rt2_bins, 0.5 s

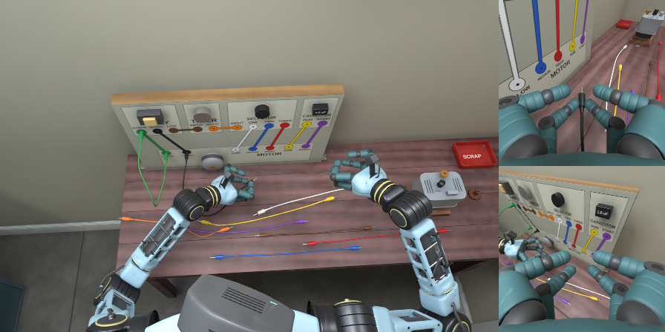R 470 -287 1139, 78 46 -42, 50 -87 0, 25, tips 19 -21 109, 19 21 110, -19 16 131, -19 -17 131. L 522 -56 940, 49 -75 -44, -84 -55 0, 25, tips 19 20 109, 19 -21 109, -19 -11 132, -19 11 132. Base. Camera 27 -30 1996, 46 -3 -89, -6 -100 0

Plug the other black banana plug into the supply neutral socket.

0 128 128 128 128 128 128 198 128 128 128 128 128 128 128 128 128 128 128 128 140 200 172 129 128 204 197 128 128 128 128 128 128 128 128 128 128 128 128 128 128 128
